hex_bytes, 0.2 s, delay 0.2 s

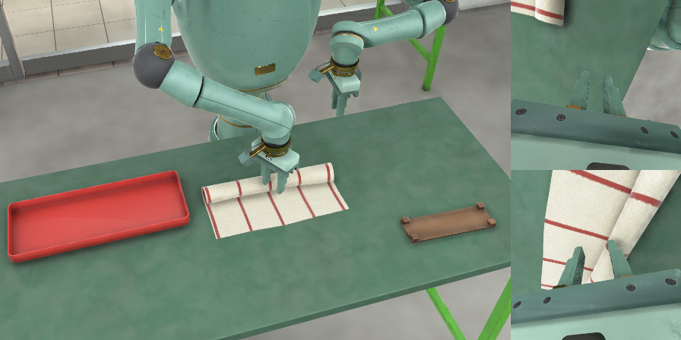R 46 1047 1006, -1 100 0, -75 -1 66, 36. L 216 964 1202, -1 100 1, -27 -1 96, 20. Base. Camera 1104, 0 70 71, 100 0 0

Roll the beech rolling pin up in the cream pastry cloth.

71797C7ED800800800ACB800800800800800800D1A800800800
